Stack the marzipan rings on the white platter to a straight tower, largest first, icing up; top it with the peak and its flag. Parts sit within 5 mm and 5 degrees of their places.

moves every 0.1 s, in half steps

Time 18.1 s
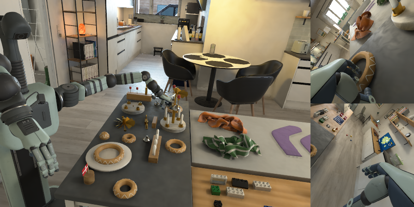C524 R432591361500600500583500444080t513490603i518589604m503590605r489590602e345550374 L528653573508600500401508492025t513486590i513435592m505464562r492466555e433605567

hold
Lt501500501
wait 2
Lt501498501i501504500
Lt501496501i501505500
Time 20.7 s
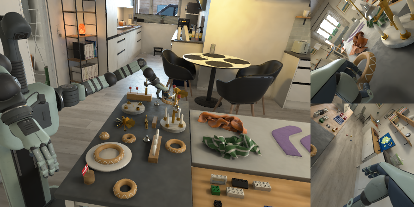C524 R432591361500600500583500444080t513490603i518589604m503590605r489590602e345550374 L518633570509600498403509522009t514477591i515447592m505463555r491465549e432603568

L428462467499534498500e451486527
L423472460500536500500e434476530
L418480454500538500500i502510494m500500499r500499499e427472528
L417484447498538501500e429474523
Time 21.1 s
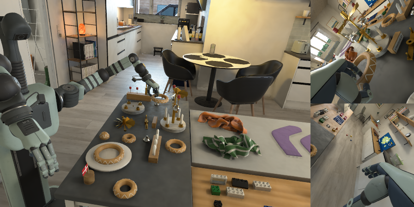C524 R432591361500600500583500444080t513490603i518589604m503590605r489590602e345550374 L502626562509600496412509547010t514477591i515447593m505463554r491464548e418599574

L420488444497538499500e431474518
L423494440497540499500e438476513
L426500437498540501500e442476508
L429502431498538501500e454484505
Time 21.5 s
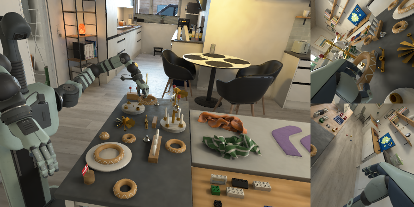C524 R432591361500600500583500444080t513490603i518589604m503590605r489590602e345550374 L485625549508599493430510571010t514477591i515447593m505463553r491463547e404593578

L432504427498538501500e469500505
L436504426497538499500e482510504
L442508425497538499500
L445508422498538501500
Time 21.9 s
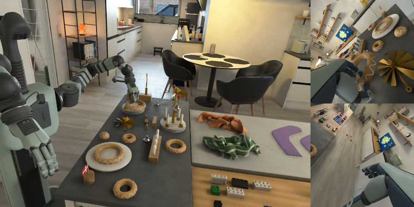C524 R432591361500600500583500444080t513490603i518589604m503590605r489590602e345550374 L472626533506599491453511587010t514477591i515447593m505463553r491463547e399595579

L450508417498540501500
L456510417498538501500
L461512414498538501500
L465512413497538499500
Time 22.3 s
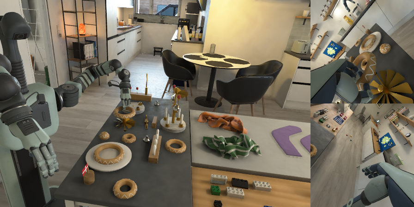C524 R432591361500600500583500444080t513490603i518589604m503590605r489590602e345550374 L462629514502599489480511597010t514477591i515447593m505463553r491463547e405597578

L470512410497538499500
L475512406498538501500
L480514402498532501500
L483516398498518501500
